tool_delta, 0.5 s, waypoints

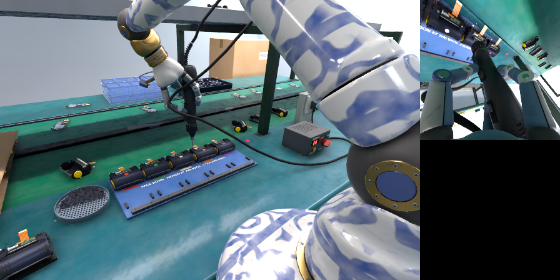R -57 205 668, 51 83 21, 56 -51 65, 36, tips 0 -31 146, 20 11 148, -22 10 149. Base. Camera 399, 1 44 90, 100 -3 0

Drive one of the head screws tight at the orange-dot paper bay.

R500497503500500500485t500509498i482490491m519492491 B500500500
